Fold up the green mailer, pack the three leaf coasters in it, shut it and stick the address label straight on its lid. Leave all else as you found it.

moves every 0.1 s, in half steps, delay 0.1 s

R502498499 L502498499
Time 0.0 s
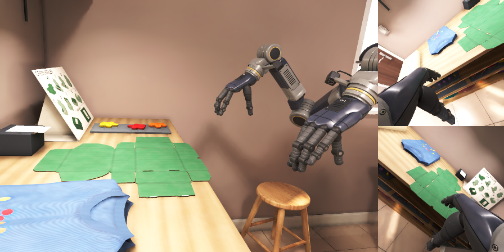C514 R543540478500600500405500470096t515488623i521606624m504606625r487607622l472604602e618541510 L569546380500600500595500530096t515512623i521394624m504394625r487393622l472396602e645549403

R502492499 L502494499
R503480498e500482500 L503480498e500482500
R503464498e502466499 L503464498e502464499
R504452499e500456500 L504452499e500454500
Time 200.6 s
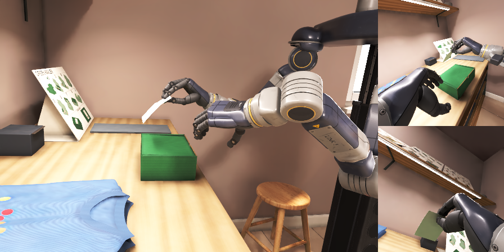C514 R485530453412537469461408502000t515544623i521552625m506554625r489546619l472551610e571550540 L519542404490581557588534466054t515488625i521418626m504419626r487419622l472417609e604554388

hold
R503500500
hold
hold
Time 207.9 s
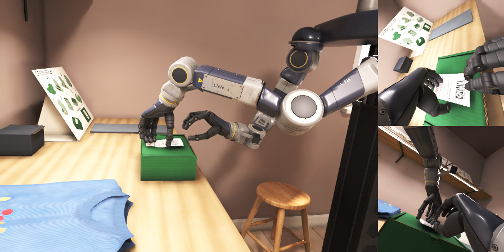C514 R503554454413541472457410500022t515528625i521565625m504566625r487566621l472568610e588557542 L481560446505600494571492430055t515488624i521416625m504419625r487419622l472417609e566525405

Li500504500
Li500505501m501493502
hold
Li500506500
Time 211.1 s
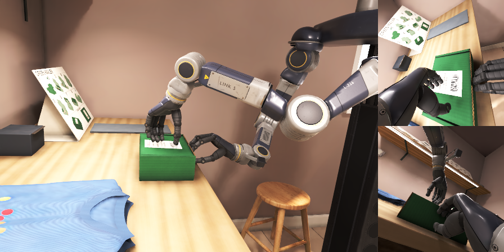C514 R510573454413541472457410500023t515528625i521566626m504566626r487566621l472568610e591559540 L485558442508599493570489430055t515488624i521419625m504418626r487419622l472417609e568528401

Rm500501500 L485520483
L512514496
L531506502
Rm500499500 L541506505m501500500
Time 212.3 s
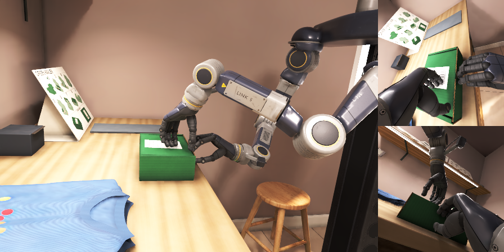C514 R510573454413541472457410500023t515528625i521565626m504566626r487566621l472568610e591559540 L499561441506600493571491430054t515488624i521419625m504419625r487419622l472417609e576537396

hold
hold
hold
R524474512t500493500i500508500m500507500r500507500l501507500e496490525 L504478499t500509500i500491501m500490501r500491500l500491499
R541450529500498497500t500484500i500516500m500515500r500512500l501513500 L510454493502500499500t500517500i500481500m500479500r501484500l500485496
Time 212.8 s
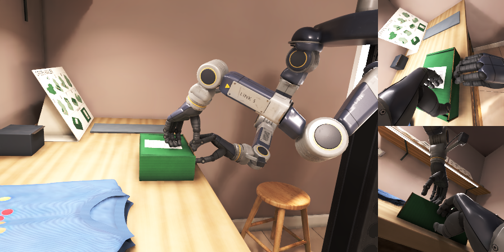C514 R510572454413541472457410500023t515528625i521566626m504566626r487566621l472569610e591558542 L501561442507599493570490430055t515488624i521418625m504418625r487418622l472416609e577538396

R524440554501492492500t500477500i500523500m500520500r500518501l499521499 L523446471508494501500t500523498i500477498m500476499r501480500l500482493
R500440572503486488500t500474499i500525499m500523500r500523500l500522496 L536454444514486505500t500516498i500485498m500485499
R490440579504484485500t500476499i500522499m500525500r500525500l500520494 L542460428516484505500i500494499r500491500
R489440580504484485500t500482498i500514499m500519499r500518499l500514494 L545464423518484504500r500495500
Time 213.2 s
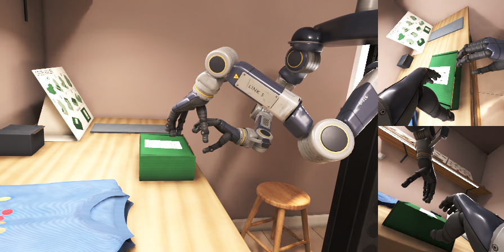C514 R514560467419548466451413495076t515501625i521594626m504591626r487590622l472594607e589545563 L506550433504600501575497434096t515511623i521394624m504394625r488397622l472396603e583541390

R489442580504484485500i500507499e504402594 L546466424518482504500
R488442578504484485500t500497499i500503499r500505500e511392586 L546466424518482504500
R488440578502484486500m500501500e521386576 L546466424521484505500
R488444573502486486500r500502500e529392560 L543470429518484504500
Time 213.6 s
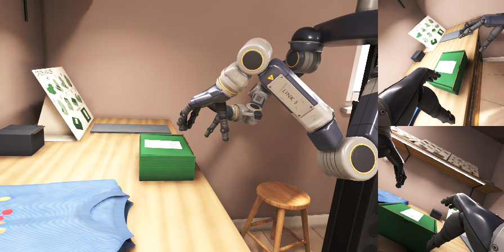C514 R511547484430558458442420486096t515488623i521604625m504606625r487606622l472604602e592521583 L516542417499599515583509445096t515512623i521394624m504393625r488393622l472396602e593547385

R494466544501492492500e521434532 L527482456510490503500
R501488514500498497500e506478508
R498498501
hold
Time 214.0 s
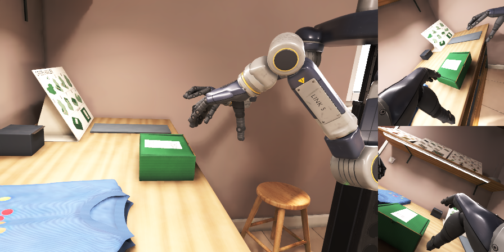C514 R510541492436562455438424483096t515488623i521604625m504606625r487607622l472604602e595512587 L520539409496597522586515451096t515512623i521394624m504393625r488393622l472396602e596548384

L503498500
hold
hold
R504498499
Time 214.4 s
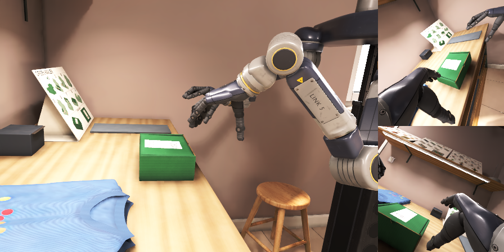C514 R510541492436562455438423483096t515488623i521604625m504606625r487607622l472604602e594513587 L520539409496598522586514451096t515512623i521394624m504393625r488393622l472396602e596548384

R504498499 L503498498
hold
hold
L502500499
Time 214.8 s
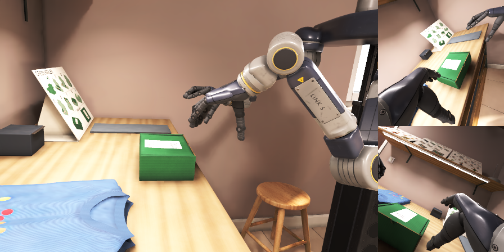C514 R510541492435562455438423483096t515488623i521604625m504606625r487607622l472604602e595513587 L520539409496598522586514451096t515512623i521394624m504393625r488393622l472396602e596548384

hold
hold
hold
hold
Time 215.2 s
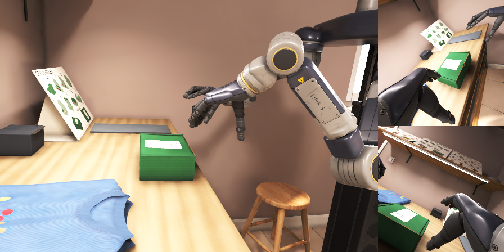C514 R510541492435562455438423483096t515488623i521604625m504606625r487607622l472604602e595513587 L520539409496598522586514451096t515512623i521394624m504393625r488393622l472396602e596548384

hold
hold
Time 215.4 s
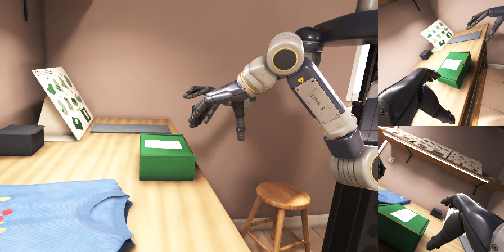C514 R510541492435562455438423483096t515488623i521604625m504606625r487607622l472604602e595513587 L520539409496598522586514451096t515512623i521394624m504393625r488393622l472396602e596548384

hold
hold
hold
hold
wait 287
done
